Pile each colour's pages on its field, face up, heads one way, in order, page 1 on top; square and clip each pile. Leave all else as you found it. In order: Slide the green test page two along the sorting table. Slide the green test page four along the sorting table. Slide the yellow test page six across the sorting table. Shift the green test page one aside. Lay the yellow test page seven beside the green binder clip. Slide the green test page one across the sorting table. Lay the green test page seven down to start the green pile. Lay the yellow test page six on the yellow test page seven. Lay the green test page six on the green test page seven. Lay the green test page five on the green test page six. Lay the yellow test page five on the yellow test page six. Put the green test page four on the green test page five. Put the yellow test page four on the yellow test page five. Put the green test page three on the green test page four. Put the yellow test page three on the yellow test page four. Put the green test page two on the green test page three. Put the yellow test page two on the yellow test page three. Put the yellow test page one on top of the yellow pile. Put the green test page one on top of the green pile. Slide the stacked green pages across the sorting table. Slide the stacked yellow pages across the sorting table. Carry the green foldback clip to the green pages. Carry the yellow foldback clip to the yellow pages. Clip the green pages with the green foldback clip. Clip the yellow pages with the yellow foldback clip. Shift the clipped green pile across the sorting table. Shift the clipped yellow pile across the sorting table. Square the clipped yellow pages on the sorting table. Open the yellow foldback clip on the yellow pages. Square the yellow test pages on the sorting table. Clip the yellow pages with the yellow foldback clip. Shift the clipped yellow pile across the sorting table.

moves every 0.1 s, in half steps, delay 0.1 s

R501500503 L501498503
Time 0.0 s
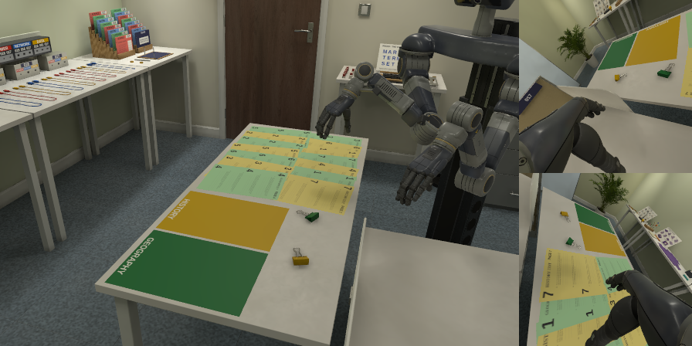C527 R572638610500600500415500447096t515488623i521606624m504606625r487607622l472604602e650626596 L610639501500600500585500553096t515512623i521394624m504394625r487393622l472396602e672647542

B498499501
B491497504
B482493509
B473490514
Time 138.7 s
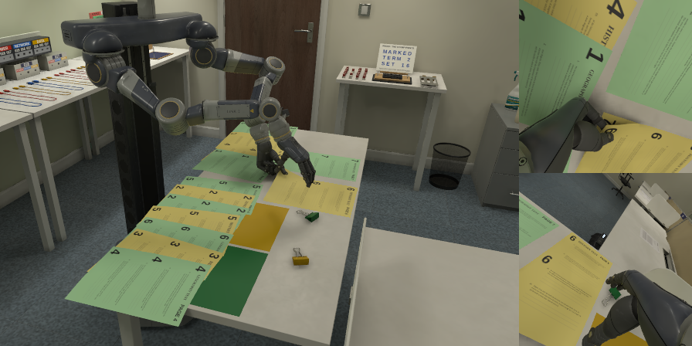C527 R530656556486599504594514468096t521489624i521606624m504607626r488607622l471604602e434609558 L525677600563539433527408472000t515460625i516448626m507455563r490457556l478459551e512602693

R438492468501496498500
R413488455501494498500e428540435
R407488452500494500500
R408488455502494501500
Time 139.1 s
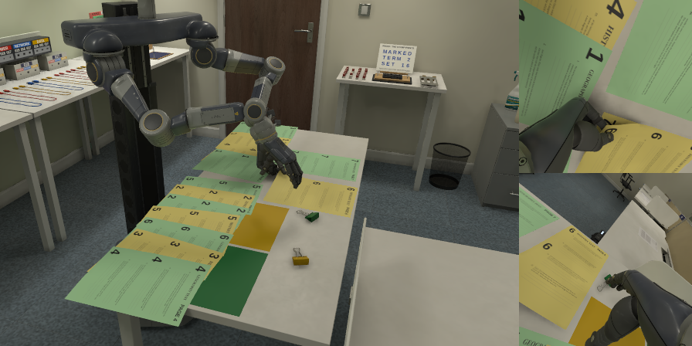C527 R517654548487599504595513471096t515488623i521606624m504606626r488607622l472603603e424615549 L525676600563539433527408472000t515460625i516448626m507455563r490457556l478459551e512602693

R410488456502494501500
R411488454499494502500 L505474493499498497500
R409488453499492502500e429522473 L515430480495500496500
R409488453502492501500e428518475 L522406470492500492500
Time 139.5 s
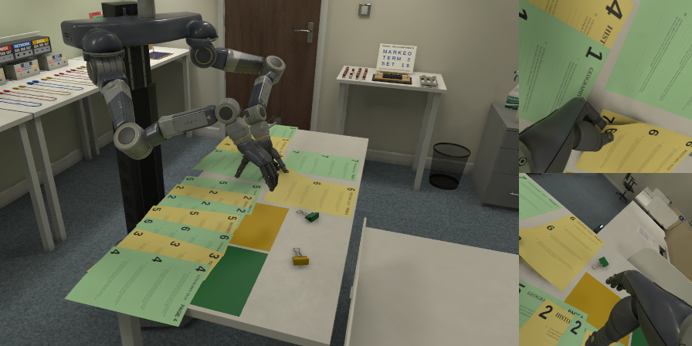C527 R497652538487599503596513475096t515488623i521606624m504606626r488607622l472603603e407623540 L526672599564538433526407473000t515460625i516448626m507455563r490457556l478459551e512601692

R410490456502494501500 L525404463491500490500
R416492463500494500500 L529408458489500491500
R427494472501492498500 L534410458489500491500
R459508508500490491500 L538414453491500490500
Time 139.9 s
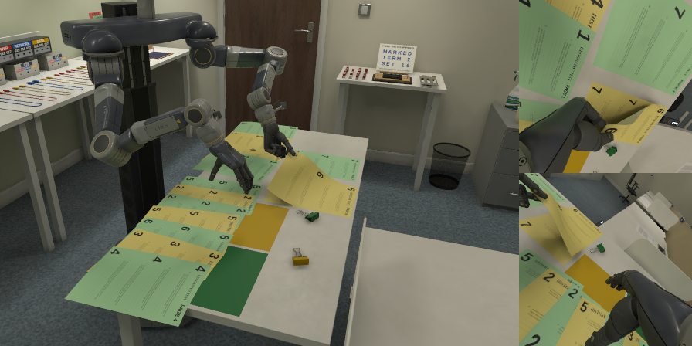C527 R479650529488599503597513480096t515488623i521606624m504606626r488607622l472603603e391628537 L532651591566529431520404480000t515460625i516448626m507455563r490457556l478459551e515591690

R498526554501486483500 L546422446491500491500
R523538580501484478500 L548428440492500492500
R530540585500484476500e483546547 L550430441492500492500
R530538585500484476500e483542549 L548428440492500492500
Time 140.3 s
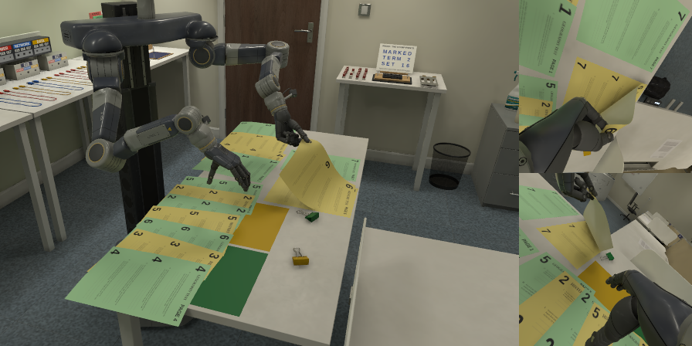C527 R479656541501600503600499491096t515488623i521606624m504606626r488607622l472603603e383637544 L543634578568521430514402485000t515460625i516448626m507455563r490457556l478459551e517583683

R528536585500484476500e483540554 L548428440492500492500
R527538586501484474500e484540556 L546432440493500495500
R526540584501484474500 L544438441495500496500
R519528561501488483500 L543444442495500496500
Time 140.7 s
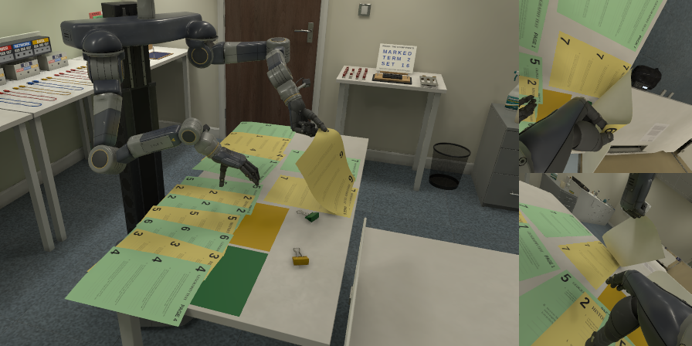C527 R487665560520598504598480504096t515488623i521606624m504606626r488607622l472603603e379646555 L554618565569514429510401490000t515460625i516448626m507455563r490457556l478459551e517578673

R508510527 L543446442497500497500
R499502506501498498500 L541448442497498497500
R498500499501500498500 L538448443497498497500
L540448443497500497500e481484428
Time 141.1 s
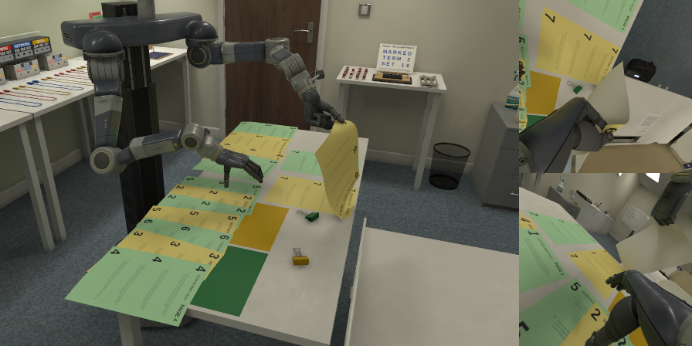C527 R489668566525597505596475508096t515488623i521606624m504606626r488607622l472603603e378650561 L564607551570511429508401492000t515460625i516447626m507455563r490457556l478459551e516575660

L542448444497500497500
R497498501 L529460460
L509484484
hold
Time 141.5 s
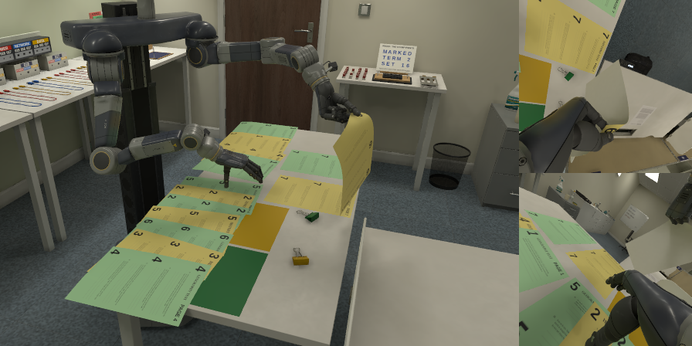C527 R489668565525597505596475507096t515488623i521606624m504606626r488607622l472603603e378650561 L572597541570509429507400494000t515459625i516447626m507455563r490457556l478459551e511572645

hold
hold
hold
hold
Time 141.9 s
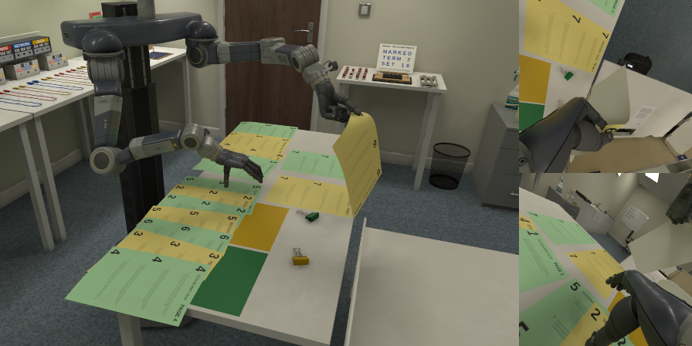C527 R489668565525597505596475507096t515488623i521606624m504606626r488607622l472603603e378650561 L572597541570509429506400494000t515459625i516447626m507455563r490457556l478459551e511572645

R500498500
hold
R499498502
hold
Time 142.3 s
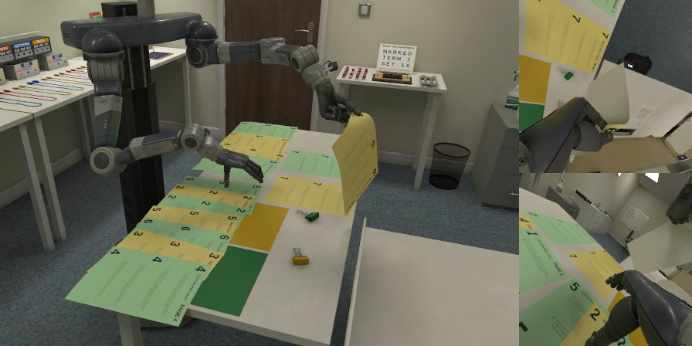C527 R489668565525597505596475507096t515488623i521606624m504606626r488607622l472603603e378650561 L572598541570509429506400494000t515459625i516447626m507455563r490457556l478459551e511572645

hold
hold
hold
hold
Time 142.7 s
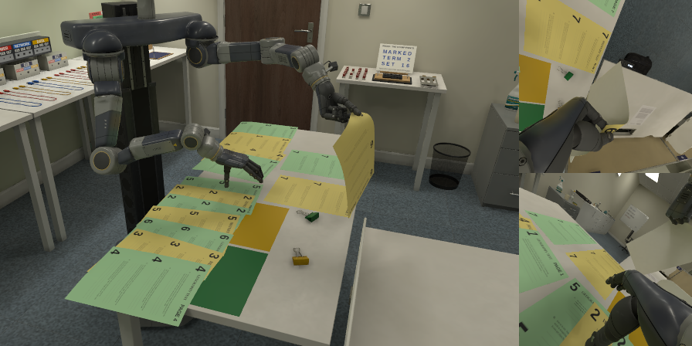C527 R489667565525597505596475507096t515488623i521606624m504606626r488607622l472603603e378650561 L572598541570509429506400494000t515459625i516447626m507455563r490457556l478459551e511572645

hold
Rt501501500i500501500
Rt521512502i501508497m500505499r500501500
Rt551542495i503518491m500514497r499510497l498504498
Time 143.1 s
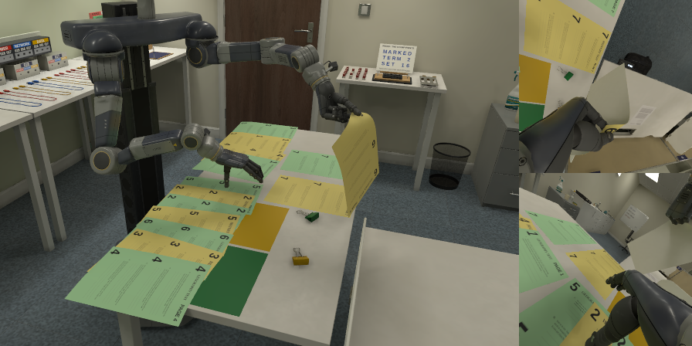C527 R489667565525597505596475507096t516489623i521606624m504606626r488607622l472603603e378650561 L572598541570509429506400494000t515459625i516447626m507455563r490457556l478459551e511572645

Rt559572477i505532479m500529491r497521491l494509494
Rt533590458i505530476m500535484r496525486l491516487
Rt495578456m500531481r496526481l490515486
Ri501508491l494509491
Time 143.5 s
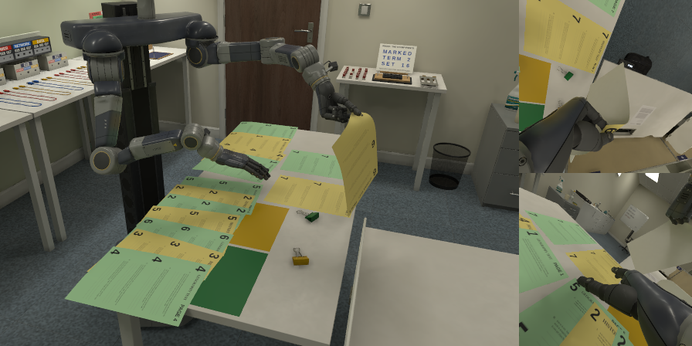C527 R489667565525597505596475507054t580570594i526637604m504641614r484630611l465616594e378650561 L572598541570509429506400494000t515459625i516447626m507455563r490457556l478459551e511572645

Rt482520489m500508492r499510491l497503496
Rt490507497m500503496r499504495l499502497
Rt494503500i500501499m500501499r501497503l501499501
Rm500502497l503494506
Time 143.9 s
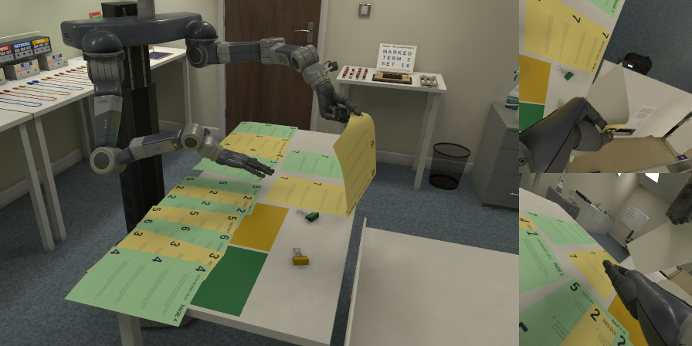C527 R489667565525597505596475507029t558602576i526640602m504652604r483644599l461620589e378650561 L572598541570509429506400494000t515459625i516447626m507455563r490457556l478459551e511572645

Rr501496504
Ri500499500m500501498
Rm500503497
hold
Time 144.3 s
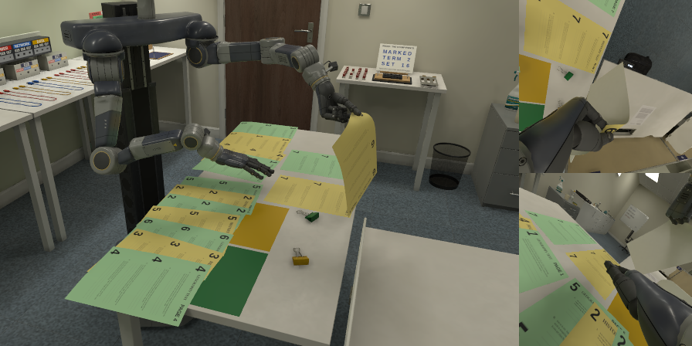C527 R489667565525597505596475507027t556603576i526638603m504651605r484639603l464613596e378650561 L572598541570509429506400494000t515459625i516447626m507455563r490457556l478459551e511572645

Ri500503497
Rm500501498
hold
Ri500500499
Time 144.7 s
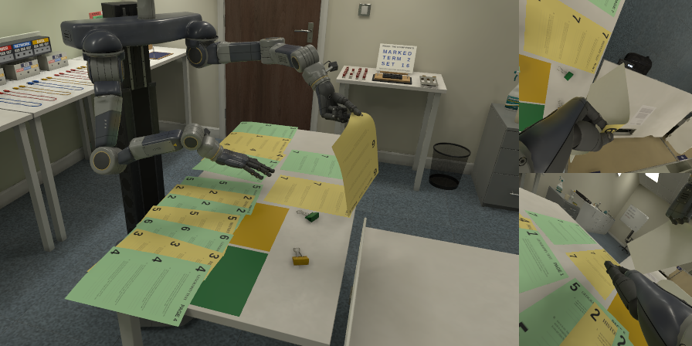C527 R489667565525597505596475507028t555603576i526640602m504652604r484639603l464613596e378650561 L572598541570509429506400494000t515459625i516447626m507455563r490457556l478459551e511572645

Ri500499501m500503496
Ri500499501
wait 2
R499504502
R506530511497500501500
